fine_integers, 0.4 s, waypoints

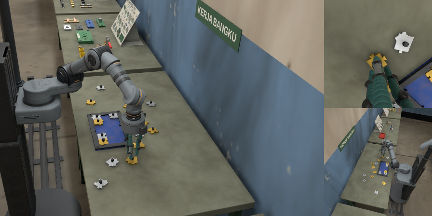R 459 -337 43, -1 1 -100, -100 -7 1, 29. Base. Camera 218 -1612 1074, 24 82 -52, 97 -24 6
45901,-33717,4276,-22912,21434,217,2898,0,0,0

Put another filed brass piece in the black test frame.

46058,-34041,3976,-23024,21314,133,2901,1,7,2
